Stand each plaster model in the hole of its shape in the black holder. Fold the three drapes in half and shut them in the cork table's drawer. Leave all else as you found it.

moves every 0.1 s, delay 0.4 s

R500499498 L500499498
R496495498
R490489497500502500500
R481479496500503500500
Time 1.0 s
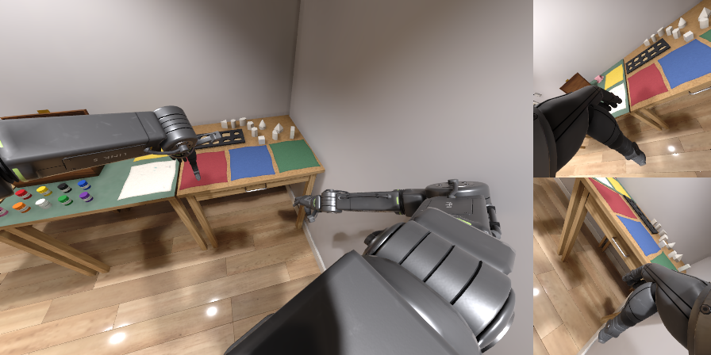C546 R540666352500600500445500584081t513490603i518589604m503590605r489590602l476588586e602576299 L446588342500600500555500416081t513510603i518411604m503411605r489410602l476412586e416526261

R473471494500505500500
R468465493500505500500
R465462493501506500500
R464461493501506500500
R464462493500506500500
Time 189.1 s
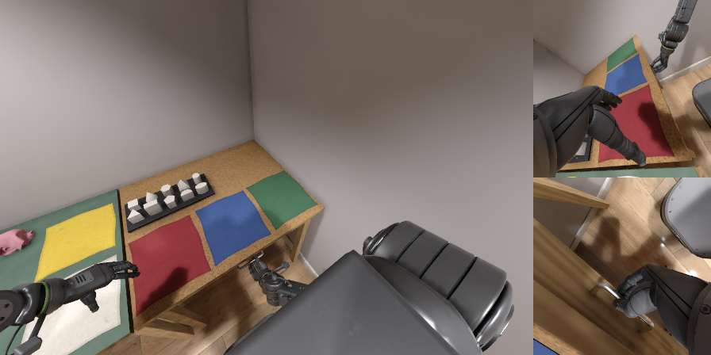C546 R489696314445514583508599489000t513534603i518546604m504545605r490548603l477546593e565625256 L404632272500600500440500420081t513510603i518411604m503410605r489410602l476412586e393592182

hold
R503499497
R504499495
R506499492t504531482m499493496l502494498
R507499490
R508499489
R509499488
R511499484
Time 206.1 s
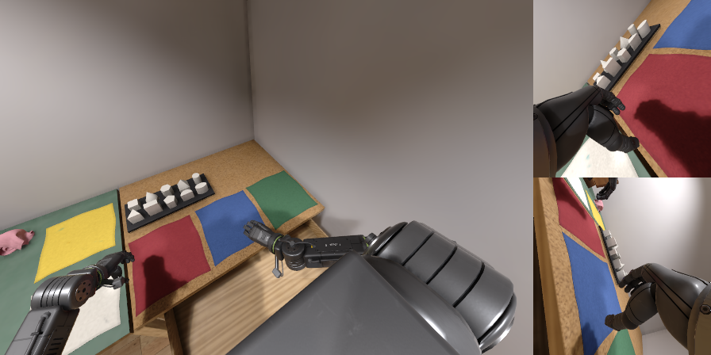C546 R489657323479582553414459530050t513508604i518571605m503570605r489571602l477573592e589605288 L389655291500600500530500405051t513492605i518429605m503429605r490428602l477427591e407611195

R435503497483515498500 L496506505500492501500
R435504496483515497500 L497505505500492500500
R435503497483514497500e418505498 L496506505500492500500
R436504497483515498500e418495500 L496506505500492500500
R438503498484514498500e421487499 L497506504500492500500
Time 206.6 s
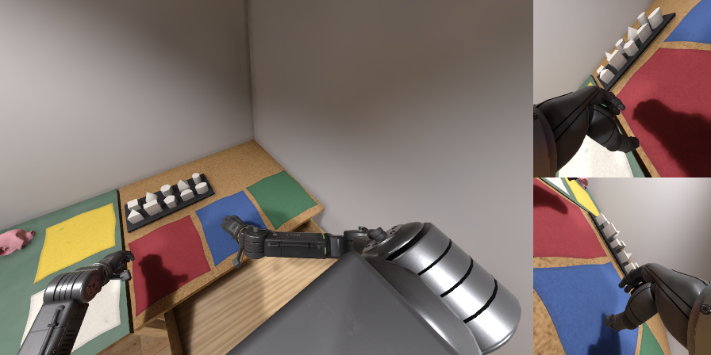C546 R465659326490594533424471558050t513508604i518571605m503570605r489571602l477573592e563617292 L387658293500600500540499409051t513492605i518429605m503429605r490428602l477427591e410614198

R447503498487513498500e432484497 L497504504500493500500
R459502498490510499500 L499503503501495501500
R477501499494506500500
L501500500
R499499500 L502499500500500500500
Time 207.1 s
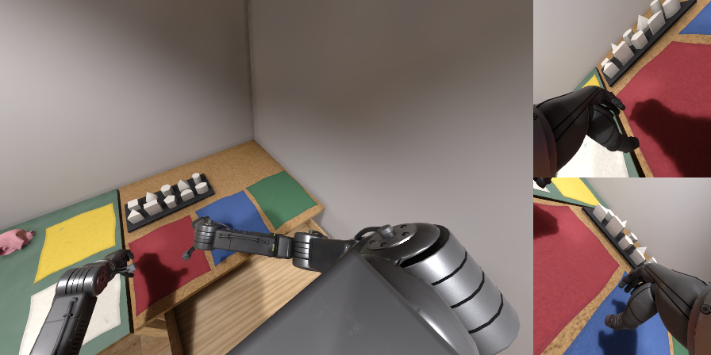C546 R437662325499600509438492578050t513508604i518571605m503570605r489571602l477573592e528619292 L385661295501600499551499414051t513492605i518429605m503429605r490428602l477427591e413616202

hold
R501499500500500500500 L501499500
hold
hold
hold
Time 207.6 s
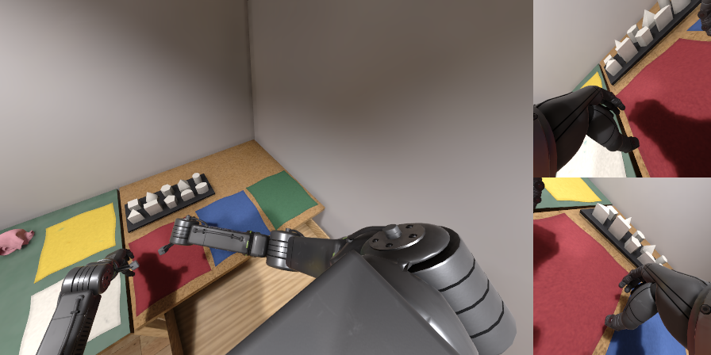C546 R426662324500600500445500584050t513508604i518571605m503570605r489571602l477573592e515615291 L385662296500600500555500416051t513492605i518429605m503429605r490428602l477427591e414616203

hold
hold
R503499499 L502499500
hold
hold
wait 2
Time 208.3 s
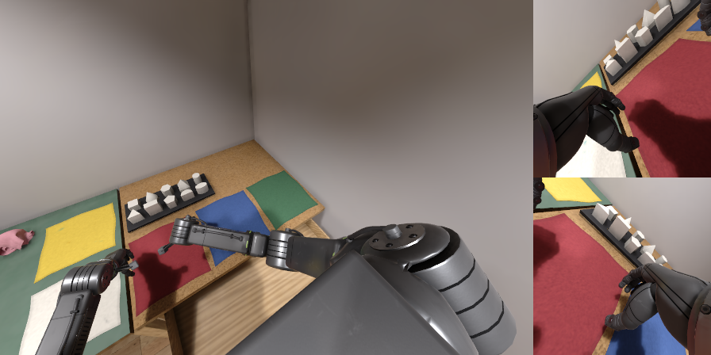C546 R426662324500600500445500584050t513508604i518571605m503570605r489571602l477573592e514614291 L385662296500600500555500416051t513492605i518429605m503429605r490428602l477427591e414616203

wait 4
R501504500 L502504500
R501510500 L502510501
R502519500 L503519501
R502524500 L502524501
R502523500 L502524501
R501518500e497498502 L502519501
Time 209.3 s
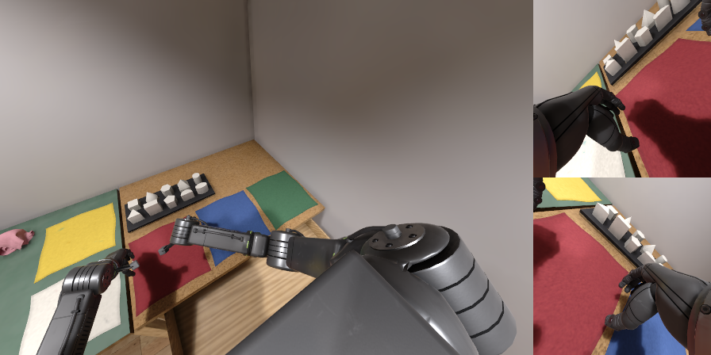C546 R427663324500600500445500584050t513508604i518571605m503570605r489571602l477573592e515615291 L385662297500600500555500416051t513492605i518429605m503429605r490428602l477427591e414616203

R501512500e498497505 L503514501
R501508500e498496506 L502509500
R502506500e499497503 L501506499
R502504500e499498502 L501504499
Re499499501
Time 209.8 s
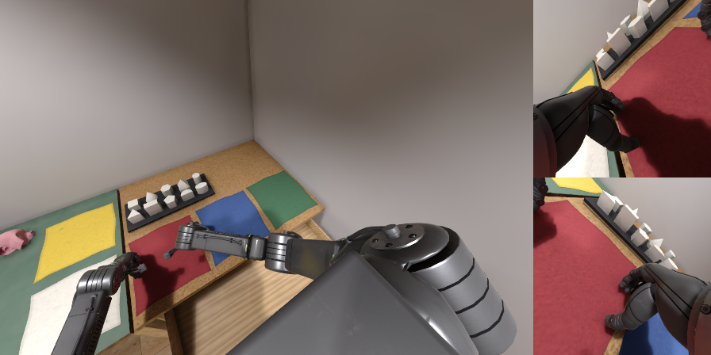C546 R427672324501600500445500583050t513508604i518571605m503570605r489571602l477573592e514615289 L385671297500600500555500416051t513492605i518429605m503429605r490428602l477427591e417618205

hold
R501501500m500501501
Lm500501500
hold
hold
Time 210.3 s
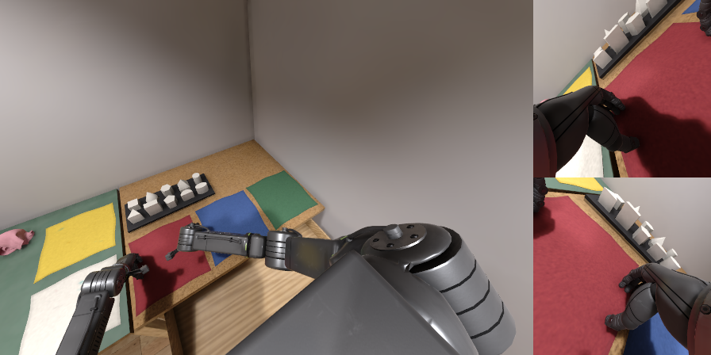C546 R427674324500600500445500584050t513508604i518571605m503570605r489571602l477573592e513614291 L385674297500600500555500416051t513492605i518429605m503429605r490428602l477427591e417618206

R501501499501500501500t500506500i500495500m500495500r500495500l500496500 Lt500495500i500505500m500505500r500505500l500506500
L501501500500499500500
R502501499501500501500i500495500r500495500 Lt500495500i500505500r500505500l500506500
Rt500505500i500495500m500495500r500495500l500497500 Lt500496500i500505500m500505500r500505500l500506500
Ri500495500m500495500r500495500 L501501500500500500500t500496500i500505500m500505500r500505500l500506500
Rt500505500i500495500m500495500r500495500l500497500 Lt500496500i500505500m500505500r500505500l500506500
Ri500495500m500495500r500495500l499497500 Lt500495500i500505500m500505500r500505500l500506500
Rt500506500i500495500m500495500r500495500 Li500506500m500505500r500505500l500505500
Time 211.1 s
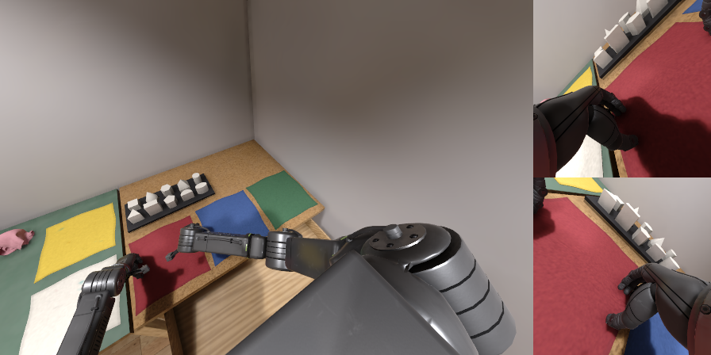C546 R427674324499600501445499583043t512510604i518565605m503566605r490566602l477568592e513614291 L385674298500600500555500417043t512489605i518434605m503432605r490434602l477434591e418618206

Ri500495500m500495500r500495500l500497500 Lt500494500i500506500m500505500r500505500l500505500
Rt500501500i500495500m500495500r500495500l500497500 Lt500494500i500507500m500505500r500505500l500505500
Ri500495500m500495500r500495500l500496500 Lt500494499i500507499m500505500r500505500l500505500
Ri500494500m500495500r500495500l500496500 Lt500494499i500508499m500505500r500505500l501505500
R501502500i500494500m500495500r500495500l500496500 Lt500494500i500508499m500505500r500505500l501505500
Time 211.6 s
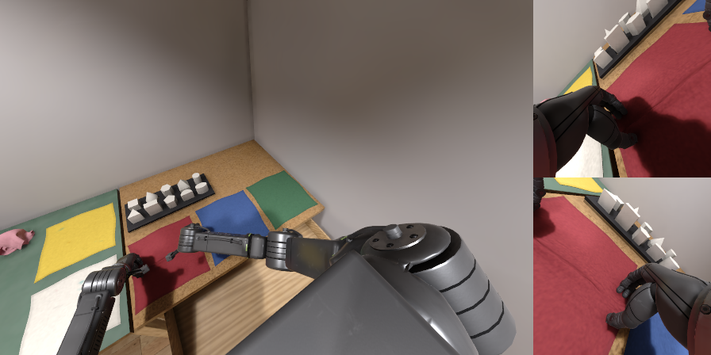C546 R427674324499600501445499584034t512511605i518557605m503557605r490557602l477564592e513614291 L385674298500600500555500417033t512486605i518440606m503440605r490442602l476443592e417618206

Ri500493500m500495500r500495500l500495500 Lm500505500r500505500l500505500
Rm500495500r500495500l500495500 Lt500496500i500506500m500505500r500505500l500505500
Ri500498499m500495500r500495500l500494500 L501501499t500495500i500505500m500505500r500505500l500505500
Rm500495500r500495500l500494500 Lt500494500i500505500m500505500r500506500l500505500
Rm500495500r500495500l500494500 Lt500494500i500507500m500505500r500506500l500505500
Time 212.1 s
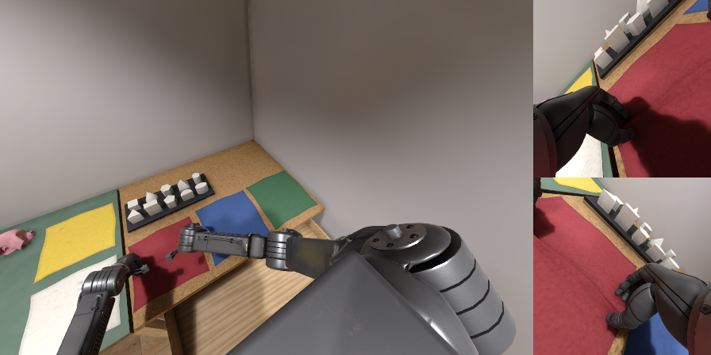C546 R426674324499600502445498583028t512511604i518552606m503550605r490550602l477558592e513614291 L385674298500600501555501417018t512478604i518447606m503447605r490450602l477451592e418618206

Rm500494500r500495500l500494499 Lt500493500i500507499m500505500r500506500
Rt500505500i500498500m500496500l500493499 Lt500494500i500509498m500505500
Rt501520497i499491497m501497498l500493500 Lt500493500i500508498m500505500
Rt503534491i499483494m501494496r500498500l500494500 Lt500494499i499503499m500502500
Rt505541483i498479490m501490494 Lt502480493i498511496m500506497
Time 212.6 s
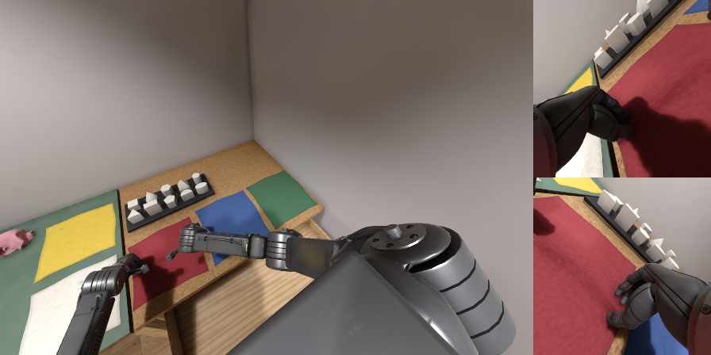C546 R426674324499600502445498583023t512511604i518550606m503543606r489543602l477550592e513614291 L385674298500600501555501417006t512472605i518452607m503454605r490457603l476458592e418618206

Rt504528486m501491496 Lt504467484i497518492m501509495
Rt504527486i497484493m501490496 Lt506459475i497523488m501511493
R501500500i497483492
Rt504529485i497482491m501491495
Rt504530484i497481490 Lm500510494
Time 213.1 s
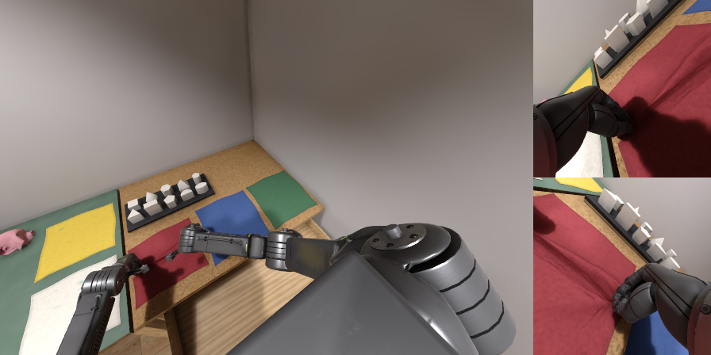C546 R426674324499600501445498583000t513531602i518540603m504537603r489538602l477540592e513614291 L385674298500600500555500417000t513469606i518458606m503460605r490461603l477460592e417618206

hold
R502498500t504530483i497481489 L501500499
R502495500501500501500t504531483i497480489 L501496498500500501500
R501490500 L502492498501500501500
R501486500502500502500 L502487498502500502500
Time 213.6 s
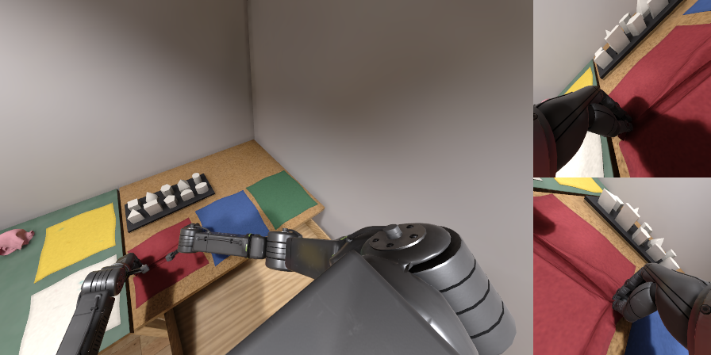C546 R426674324499600502445498583000t513531603i518539604m504536604r489538602l477540592e513614291 L385674298500600501555501417000t513468605i518458605m504461605r490461603l477460592e417618206

R501484499t505531482i497480488 L502485498503501502500
R502484499502500501500 L501484499
R502484500502500501500 L500484499502501502500
R502485500502500501500t505530483 L501485499502500502500
R501487500 L501487499
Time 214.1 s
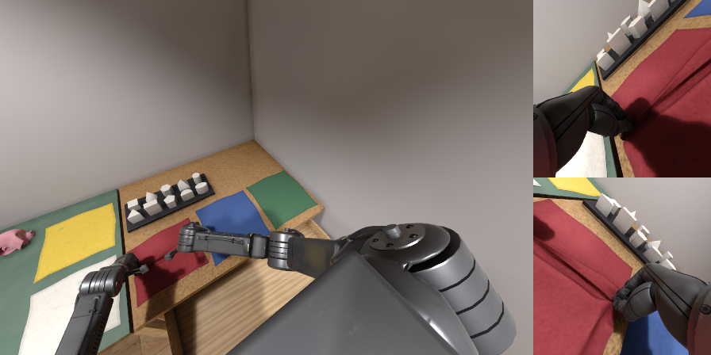C546 R427671324498600503445497583000t513531603i518539604m504537605r489538602l477540592e515615291 L386672297499600501555502417000t513468605i518458606m504462605r490461603l477460592e418618204

R501490500501500501500 L501491499
R501494500 L501494499501500500500
hold
hold
hold
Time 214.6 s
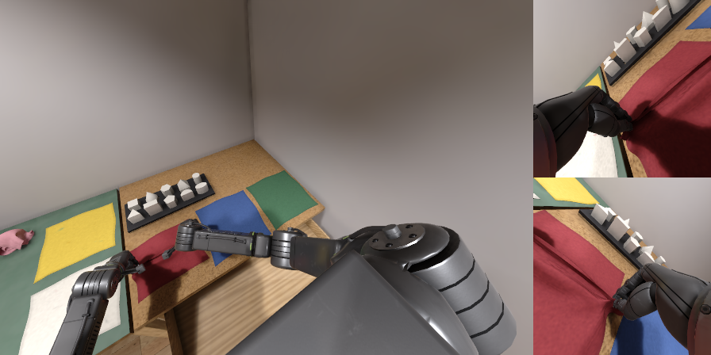C546 R427665324496600505445494583000t513533602i518540605m504537605r489538602l477540592e517615292 L386665297496600505555506416000t513467605i519458606m504462604r490461603l477460592e417618202

hold
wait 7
R502494499502500501500 L501495499501500501500
R502488499503500502500 L501489499503500502500
R502481499505500503500 L501481499505500504500
R503475498506500504500 L502474498506500505500
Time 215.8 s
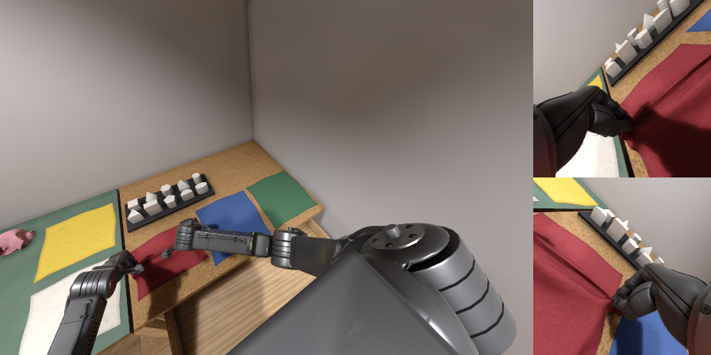C546 R427664324496600506445493583000t513533602i518540605m504537605r489538602l477540592e517615292 L386664297497600506555507417000t513467605i519457606m504462604r490461603l477460592e417618201

R503472498507500505500e508500504 L503471498507500505500
R504470497507500505500e509500505 L503470497507500505500
R505471497508500505500 L504470497508500505500
R507471495508500505500 L506471495508500505500
R509472493509500505500 L509471494508500506500
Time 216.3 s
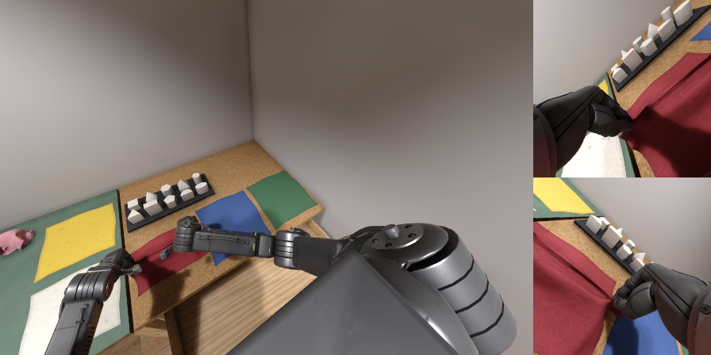C546 R427657324492599512445486583000t513533602i518540605m504537605r489538602l477540592e519616292 L386657297492599511554514417000t513467605i519457606m504462604r490461603l477460592e417618199

R511473492509500505500 L511473492508500506500
R513474491509500506500 L513474490509500506500
R514476490508500506500 L514476489509500506500
R514480491507500505500 L513480491508500505500
R511485492506500504500 L511484493506500504500
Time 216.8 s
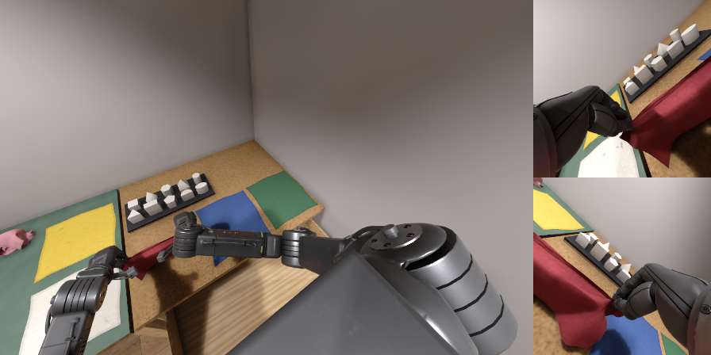C546 R429645322485596523447472580000t513533602i518540605m504537605r489538602l477540592e524617293 L388645296485596523553527420000t513467605i519457606m504462604r490461603l477460592e418618193

R507492496 L507490496
R503496498
hold
hold
hold
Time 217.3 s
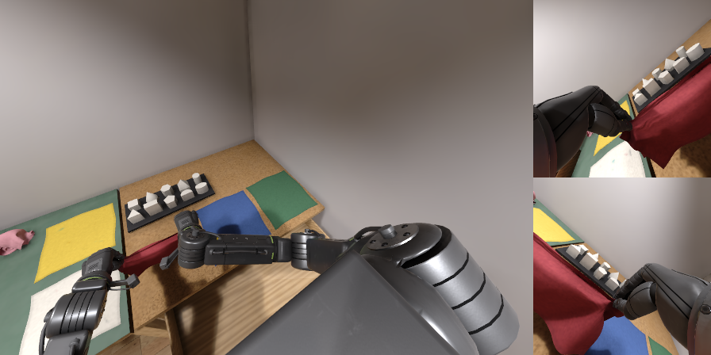C546 R433636319478592533449460577000t513533602i518540605m504537605r489538602l477540592e530619292 L392636292478592533550540423000t513467605i519457606m504462604r490461603l477460592e422619187

hold
hold
hold
hold
hold
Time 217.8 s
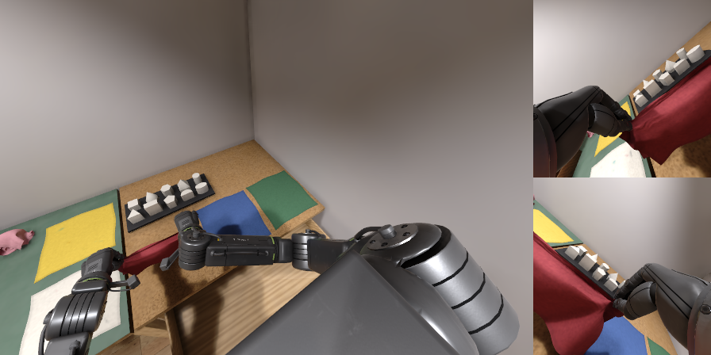C546 R434635319478591534450459576000t513533602i518540605m504537605r489538602l477540592e531619292 L392635292478591534550541424000t513467605i519457606m504462604r490461603l477460592e423619186

hold
hold
hold
hold
hold
